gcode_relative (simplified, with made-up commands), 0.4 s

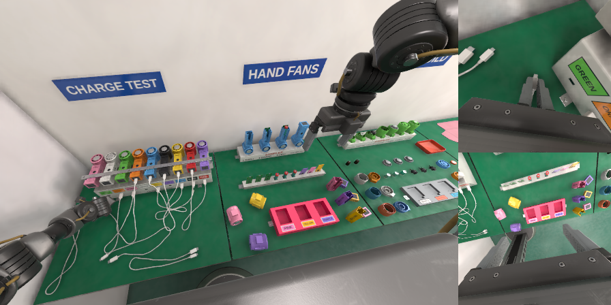R 415 -359 479, 0 0 -100, 0 -100 0, 110. L 571 557 16, 40 47 -79, 76 -65 0, 10. Base. Camera 127 -14 838, 64 -12 -76, -18 -98 0

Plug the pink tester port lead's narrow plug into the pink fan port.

T2 G91 G1 X-1.9 Y0.4 Z10.0 A0.0 B0.0 C-0.5 S0.4
